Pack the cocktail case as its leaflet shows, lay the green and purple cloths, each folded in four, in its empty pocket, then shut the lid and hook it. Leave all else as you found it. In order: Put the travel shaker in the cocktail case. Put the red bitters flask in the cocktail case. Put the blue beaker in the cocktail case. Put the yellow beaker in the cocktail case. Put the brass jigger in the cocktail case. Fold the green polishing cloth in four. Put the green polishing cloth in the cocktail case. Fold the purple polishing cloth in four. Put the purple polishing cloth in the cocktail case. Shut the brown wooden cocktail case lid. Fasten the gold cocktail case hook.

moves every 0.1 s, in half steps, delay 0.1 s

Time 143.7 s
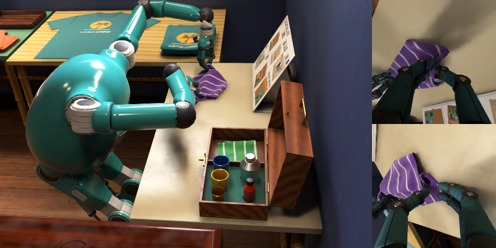C534 R495751663535580548453559435016t500483646i512515646m488516646e485704560 L512737713498598479575516564000t500505646i512496646m488493647e442678748

L484464489507464507500
L486470493505464506500
L486476495504464505500
Ri500506502 L486480495503464507500
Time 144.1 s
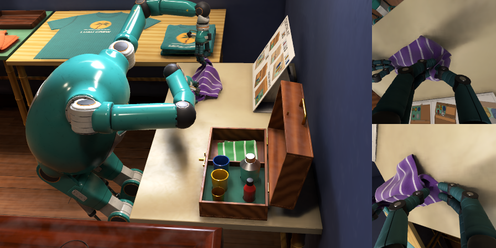C534 R495751663535580548453559435016t500483646i512516647m488516646e485704560 L508730711498599483557515581000t500505646i512496646m488493647e440677748

L489482495503464507500
R500506500 L489480495504464505500
L492486497504464505500
Ri500507502 L497494500504464505500
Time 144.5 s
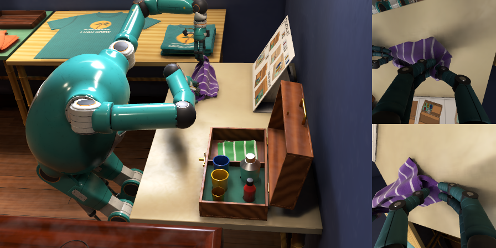C534 R495751663535580548453559435016t500483646i512516647m488516646e485704560 L505725709498599486530514594000t500505646i512496646m488493647e438676749

L508510503505466503500
L519528508508470503500
R500504500m500506503 L528540509508474503500
L535546510505478503500
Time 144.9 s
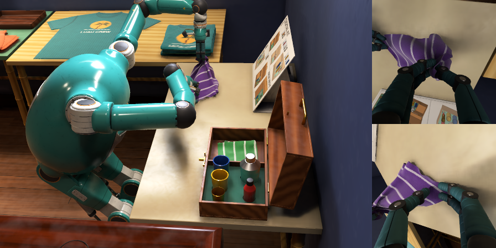C534 R495750663535580548453559435016t500483646i512516647m488516646e485704560 L507727710499599489505511599000t500505646i512496646m488493647e440676748

R500506500i500506501m500506502 L540548506502484501500
Ri500505501 L544548504501490498500
L544546504501492498500
R500506500i500504501 L541544504502492501500
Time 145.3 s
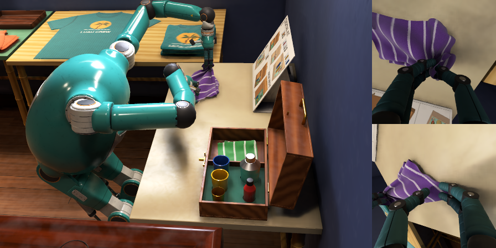C534 R495750663535580548453559435017t500483646i512517647m488516647e485704560 L514736711498600491493509599000t500505646i512496646m488493647e447678747

Rm500506501 L535536502500494500500
L523526502501496498500
Ri500504501 L513514502
L506506502500498500500
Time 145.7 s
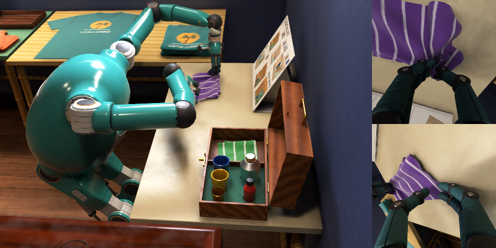C534 R495750663535581548453559435017t500483646i512517647m488516647e485704560 L522744712498600491488509599000t500505646i512496646m488493647e454681745

hold
Ri500503501m500505501
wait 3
Ri500503501 Lt500478486i500516491m500519490
Lt500493494i500503496m500506495
Lt500512499i500488500m500490499
